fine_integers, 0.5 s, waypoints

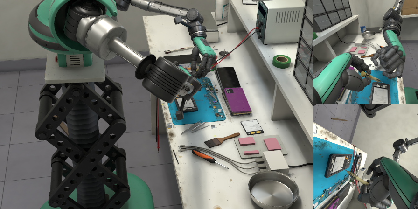R 374 8 879, 62 61 -49, -71 71 0, 17, tips 17 24 106, 17 69 108, 6 44 74, -10 41 66, -21 39 60. L 399 45 898, -34 -36 -87, -54 83 -13, 5, tips 15 -38 124, 24 -57 125, 6 -58 125, -11 -43 56, -22 -42 51. Base. Camera 75 -1509 1888, 9 81 -58, 99 -12 -1
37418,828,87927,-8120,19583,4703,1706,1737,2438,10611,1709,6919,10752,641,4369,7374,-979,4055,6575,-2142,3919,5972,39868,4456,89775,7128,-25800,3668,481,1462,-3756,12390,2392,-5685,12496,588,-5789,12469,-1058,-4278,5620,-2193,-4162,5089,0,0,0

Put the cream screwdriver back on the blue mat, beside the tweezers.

37868,2013,86966,-7850,19641,4762,1221,1737,2688,10561,1759,6669,10702,642,4370,7384,-980,4058,6586,-2130,3936,5950,39849,4452,89799,7232,-25766,3598,0,1639,-4593,12111,2226,-5113,12305,586,-5410,12321,-1008,-4218,5714,-2149,-4164,5078,-17,1,2
